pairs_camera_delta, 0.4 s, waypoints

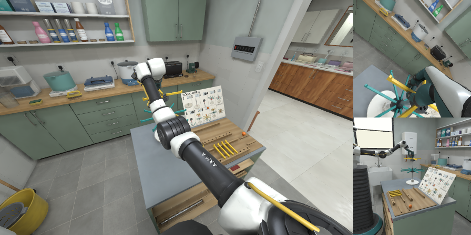R -134 -133 723, 4 76 65, -38 -59 71, 4, tips 15 36 125, 25 55 126, 7 56 125, -10 43 56, -22 41 51. Base. Camera 692, 0 -80 -60

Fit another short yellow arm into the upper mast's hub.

position x=+0 y=+1 z=+0 rotation rx=-0.6 ry=-2.4 rz=+2.4 grip=-4 thumb thumb_x=+1 thumb_y=+9 thumb_z=-3 index index_x=-1 index_y=-5 index_z=-2 middle middle_x=-1 middle_y=-3 middle_z=-1 ring ring_x=+0 ring_y=+0 ring_z=+0 little little_x=+0 little_y=+0 little_z=+0 | base forward=+0 left=+0 turn_left=+0.0
